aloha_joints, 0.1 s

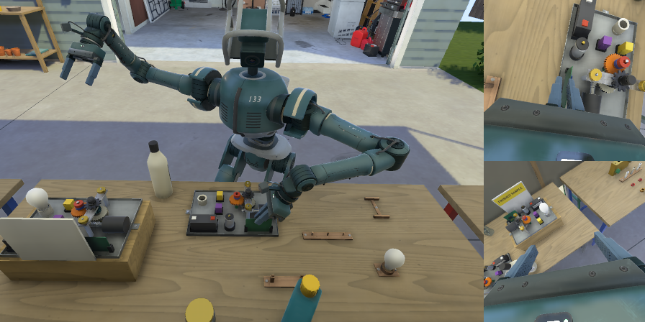R joints 108 84 -56 99 -88 94 -169, 426 -467 407, 72 7 -69, 10 -100 0, 110. L joints 73 80 -79 125 -86 56 -18, 401 234 81, 26 -47 -84, -87 -49 0, 11. Torso joints 319. Base. Camera 917 448 743, -69 -38 -61, -49 87 2
[1.274, 1.396, -1.384, 2.190, -1.503, 0.969, -0.320, 0.10, 1.876, 1.475, -0.986, 1.736, -1.534, 1.640, -2.953, 1.00, 0.319, 0.000, 0.000, 0.000]

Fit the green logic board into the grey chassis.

[1.291, 1.394, -1.367, 2.196, -1.487, 0.998, -0.309, 0.13, 1.877, 1.473, -0.985, 1.736, -1.534, 1.641, -2.953, 1.00, 0.319, 0.000, 0.000, 0.000]
